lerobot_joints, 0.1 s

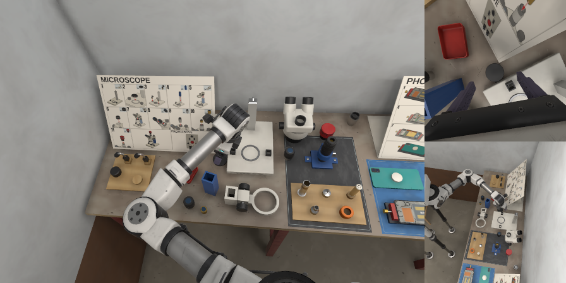R joints -52 81 88 107 111 100 -113, 750 28 78, 13 20 -97, 86 -51 0, 90. Torso joints 608. Base. Camera 268 73 924, 53 -2 -85, -17 -98 -8
{"j1.pos": -51.8, "j2.pos": 80.5, "j3.pos": 87.9, "j4.pos": 107.4, "j5.pos": 111.3, "j6.pos": 100.1, "j7.pos": -112.5, "grip.pos": 82, "t1.pos": 608.0, "forward.pos": 0.0, "left.pos": 0.0, "turn_left.pos": 0.0}

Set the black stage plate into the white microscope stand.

{"j1.pos": -52.5, "j2.pos": 80.3, "j3.pos": 89.4, "j4.pos": 105.7, "j5.pos": 110.0, "j6.pos": 97.7, "j7.pos": -115.1, "grip.pos": 82, "t1.pos": 609.1, "forward.pos": -0.1, "left.pos": -0.2, "turn_left.pos": 0.0}
